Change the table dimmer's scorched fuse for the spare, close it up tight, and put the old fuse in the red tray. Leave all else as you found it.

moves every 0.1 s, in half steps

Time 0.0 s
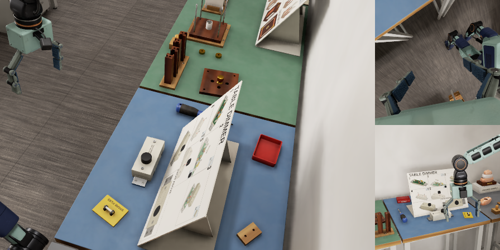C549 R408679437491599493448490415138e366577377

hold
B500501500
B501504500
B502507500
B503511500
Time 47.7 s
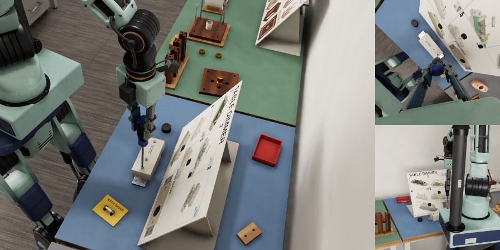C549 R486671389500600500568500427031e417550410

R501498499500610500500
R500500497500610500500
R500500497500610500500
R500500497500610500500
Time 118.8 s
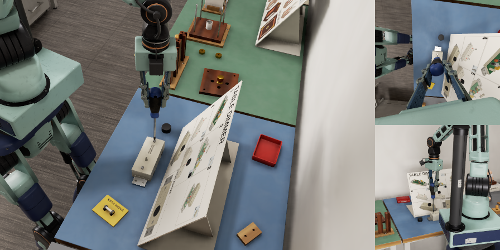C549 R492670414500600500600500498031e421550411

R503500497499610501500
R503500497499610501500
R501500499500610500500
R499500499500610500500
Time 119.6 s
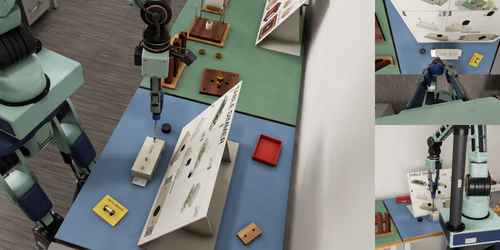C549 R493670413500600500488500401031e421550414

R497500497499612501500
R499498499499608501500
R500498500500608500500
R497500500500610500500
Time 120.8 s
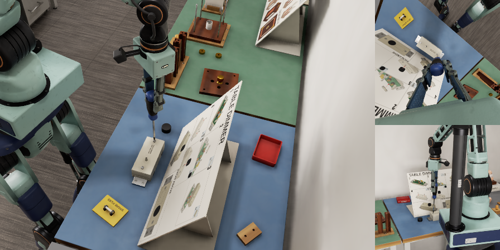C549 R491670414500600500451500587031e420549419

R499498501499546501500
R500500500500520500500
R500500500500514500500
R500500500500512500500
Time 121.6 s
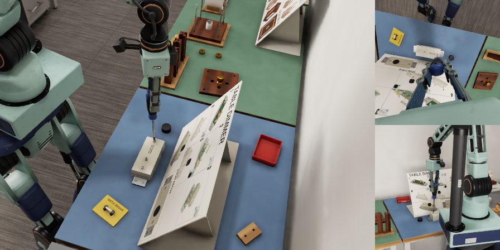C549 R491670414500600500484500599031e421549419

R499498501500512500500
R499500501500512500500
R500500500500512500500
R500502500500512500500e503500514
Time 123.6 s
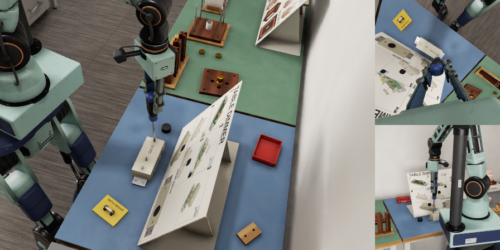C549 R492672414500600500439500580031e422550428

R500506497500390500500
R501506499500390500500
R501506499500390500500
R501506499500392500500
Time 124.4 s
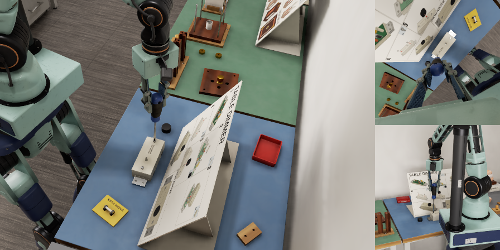C549 R493672413500600500425500434031e423550425

R500506500500390500500
R500506500500392500500e504500504
R501506501500390500500
R500506503499392501500
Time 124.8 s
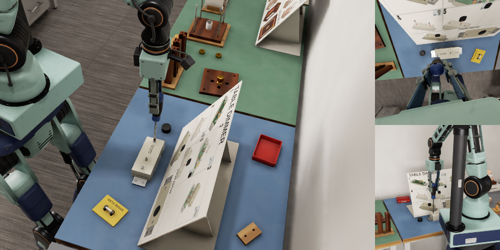C549 R493672414500600501497501400031e423550425

R500506503500392500500
R499506501500392500500
R499506501500390500500
R499506501500390500500
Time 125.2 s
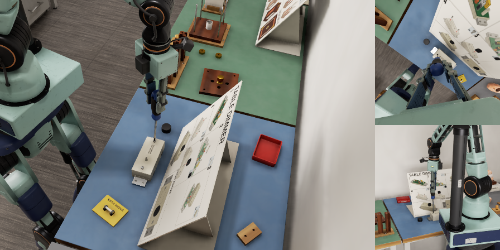C549 R493672414500600501571500430031e423550424

R497506500500390500500
R496508502500390500500
R496508502499392499500
R497508500500390500500
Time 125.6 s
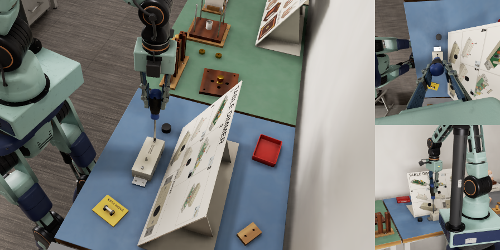C549 R492672415500600500600500504031e422550423

R497508500500390500500
R497508500500392500500
R496508499500392500500
R497508497500398500500
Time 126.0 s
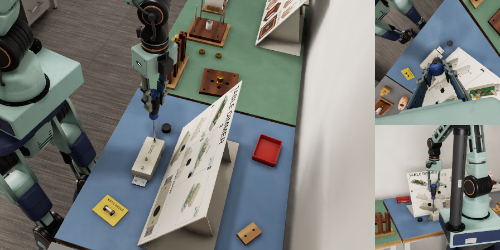C549 R492672415500600500566500575031e422550421

R497508497500404500500
R499506499500432500500
R499506499500468500500
hold
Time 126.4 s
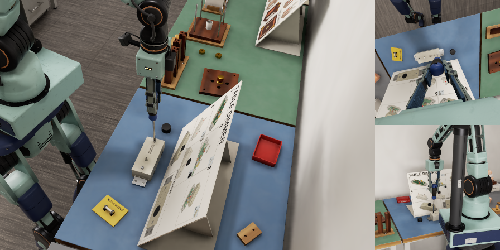C549 R492672414500600500522500597031e421549421

hold
R499492501
R500478508500506500500
R506476541501524496500
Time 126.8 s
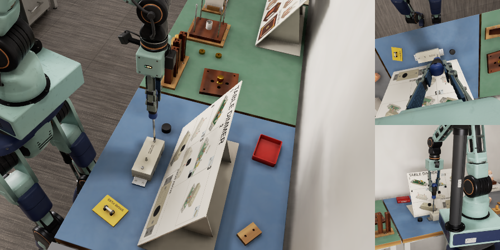C549 R492669415500600500524500597031e420549421

R513482574504544493500
R535480589505562491500
R558470588507572490500
R574466576509578487500
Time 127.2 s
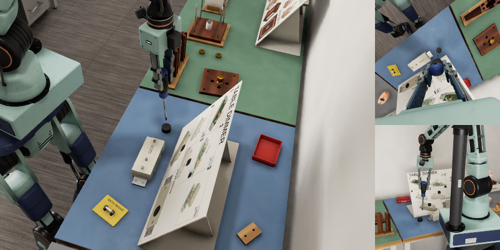C549 R499664432507600502562494578031e419549424

R584464566512582487500
R587466556515584487500
R589472548515586487500
R585480540516586485500
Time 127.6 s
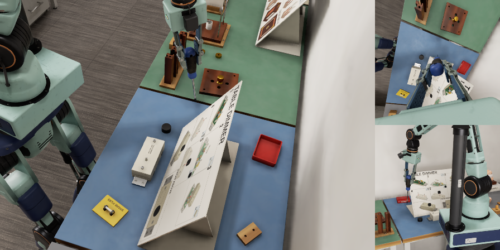C549 R518657445519598503595481525031e427551427

R576490532516586485500
R568500524519588485500
R559512519520586484500
R550526511522586482500
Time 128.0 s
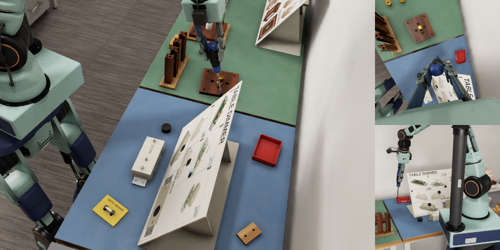C549 R533657451530595500587473459031e435554432

R538536505523586483500
R526546502525584482500e512512543
R515554495523580481500
R504562493525578479500
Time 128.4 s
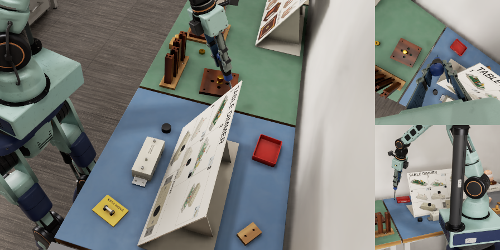C549 R540667452541591494541476412031e438557441

R495566490526578480500
R485566489526574480500
R480562492523566481500
R477556495519552482500
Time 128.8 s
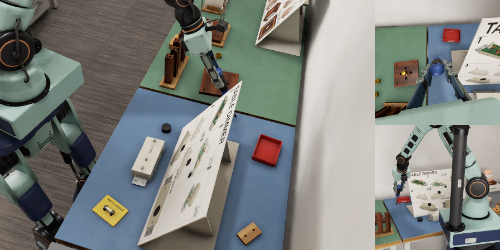C549 R538681450549586487486493401031e438562456

R480546498512536487500
R476544500505520494500
R471542506501506499500
R459544512
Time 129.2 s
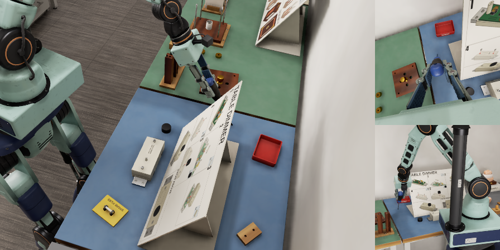C549 R533690450553583483469500405031e437567468

R448554515
R451562515
R457564512
R461564510
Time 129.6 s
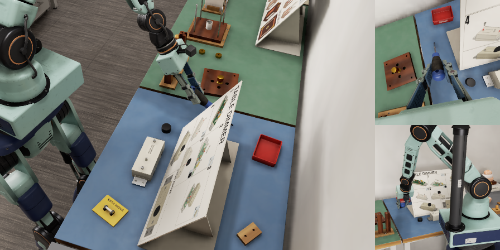C549 R523703454553583483469500405031e435574477

R465566509
R476560508
R485550505
R489542503
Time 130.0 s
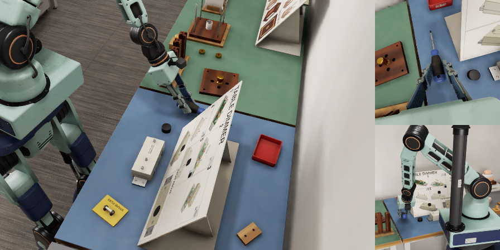C549 R517716455552583483469500405031e438583485

R493536502501500501514
R496522502
hold
hold
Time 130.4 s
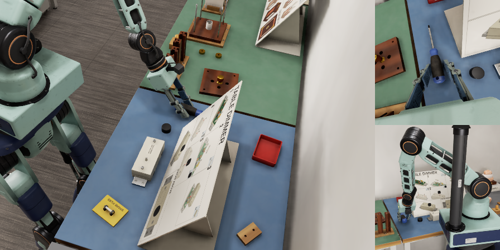C549 R517720456553583484469501405045e439586487

R499504499
hold
hold
R499480499
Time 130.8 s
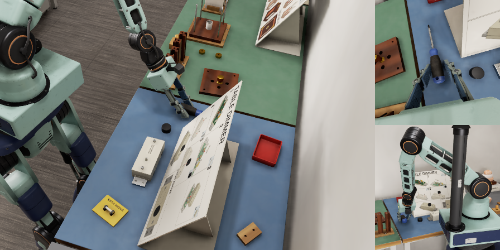C549 R516720456552584484469500405045e440586487

R501452499497498503529
R511418494496492504500
R519400485492488509500
R520396475489484512500
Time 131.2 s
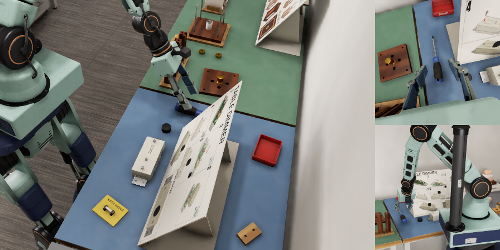C549 R519701453549585483476495403073e434573477

R518398468486482512500
R511406456484476515500
R506410443482470519500
R497424429481464523500
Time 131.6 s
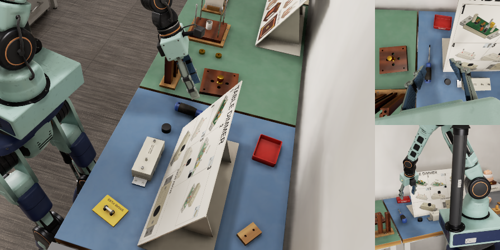C549 R520681443542589482498482402075e430558455

R485442421480458525500
R472466415481454526500
R462486414486452528500
R454506417487450529500
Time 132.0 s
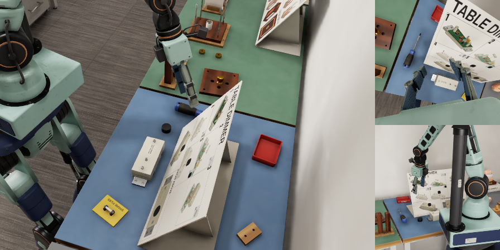C549 R513675424529594483536473411075e427552436

R445522420488448527500
R439538425493448526500
R435548432495448526500
R431560439498446526500
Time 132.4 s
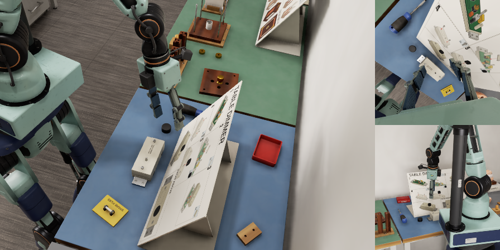C549 R500684408516598488573480434075e428551428

R431570448502446524500
R439578460505446521500
R449582473508446521500
R478568491509454517500e564532466
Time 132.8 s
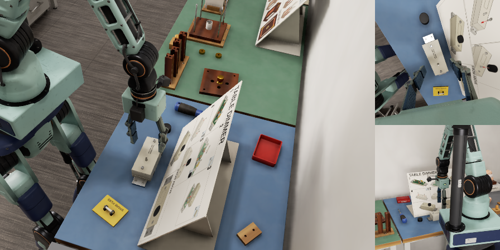C549 R487701401503600497595496468075e439556419

R500550506509464511500
R508526510506480505500
hold
hold
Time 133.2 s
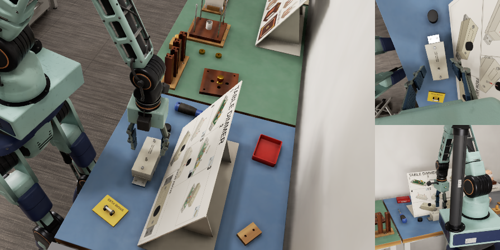C549 R488706402500600501598500480075e447560415

hold
hold
R500516497499506499500
R500530497497512500500
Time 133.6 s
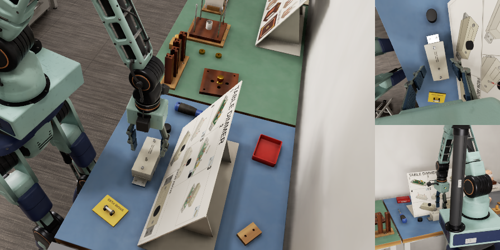C549 R488708402500600500597500477075e447560415

R501536499499512501500
R501532499500508500500
R499530499
R499524499
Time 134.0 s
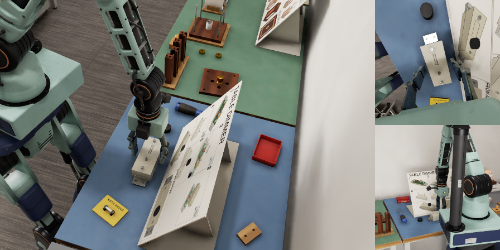C549 R488715401500600500596500472075e454565414

R500514500
hold
hold
R500500500500500500460
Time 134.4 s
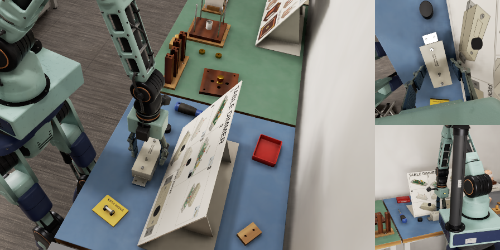C549 R488716401500600500596500472074e455566414

R500500500500500500460
R500500500500500500460
R500500500500500500460
R500500500500500500490
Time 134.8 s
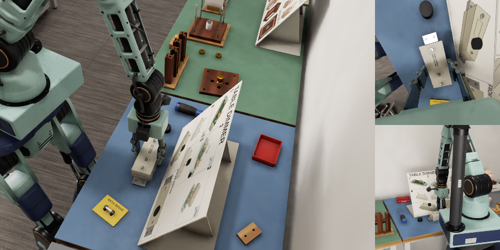C549 R488716401500600500596500472057e455566414

R500500500500500500490
R500500500500500500490
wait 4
R500492500
R500486500
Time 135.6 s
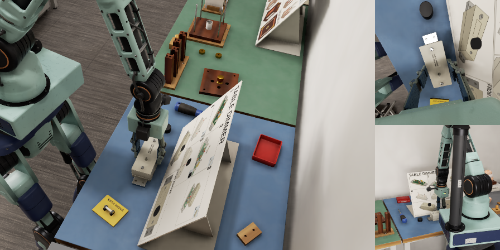C549 R489715401500600500596500472057e455566414

R500490500
hold
hold
hold
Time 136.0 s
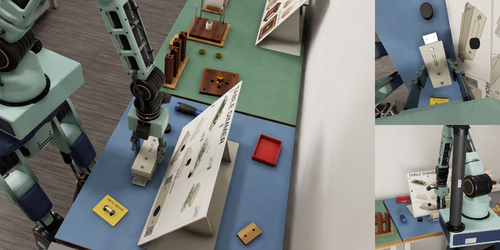C549 R488714401500600500596500472057e454565414

R500488500
R500476500
R500464500
R499458504
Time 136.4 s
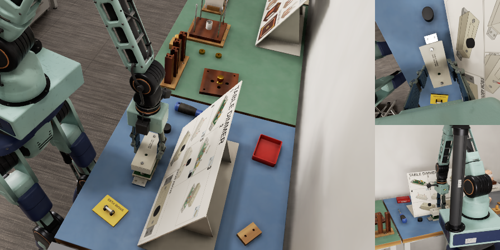C549 R489708401500600500596500472057e450562415

R497460527
R493468556
R490484583
R487498594
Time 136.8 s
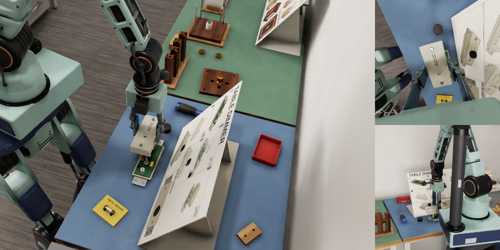C549 R487703415500600499596500472057e443558422

R487506600
R486506601
R486506601e494502551
R487508597e497504551
